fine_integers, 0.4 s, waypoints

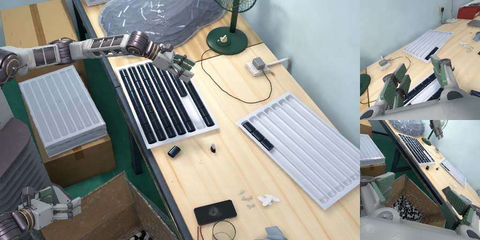R 480 -67 249, 21 83 -51, 96 -9 26, 112. L 636 611 261, 85 20 -49, 27 -96 7, 60. Camera 1043 -544 1432, -23 60 -77, 93 37 1
48027,-6740,24945,-16317,-17248,-11802,11191,63556,61052,26054,-26164,-4092,-15435,5993

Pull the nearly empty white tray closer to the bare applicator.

47957,-6762,25011,-16295,-17243,-11823,11194,77415,64733,22284,-24970,-4623,-15371,5993
